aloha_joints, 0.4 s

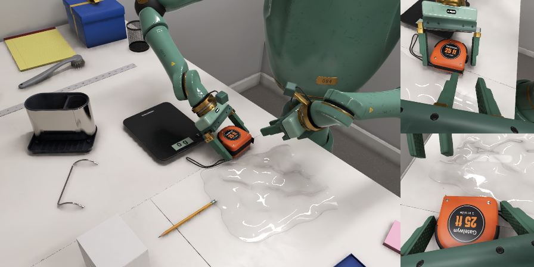R joints -3 71 -28 117 -92 38 -71, 346 -254 19, 29 68 -68, 93 -37 2, 110. L joints 54 -2 -64 75 112 -93 144, 354 -169 89, -43 -60 -67, -81 59 0, 31. Torso joints 375. Camera 1116 -276 705, -76 -8 -65, -11 99 1
[0.944, -0.039, -1.115, 1.312, 1.962, -1.615, 2.507, 0.28, -0.056, 1.246, -0.482, 2.037, -1.606, 0.670, -1.239, 1.00, 0.375]

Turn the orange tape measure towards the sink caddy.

[0.906, -0.063, -1.129, 1.282, 1.906, -1.573, 2.473, 0.18, 0.081, 1.212, -0.539, 1.969, -1.587, 0.902, -1.465, 1.00, 0.375]
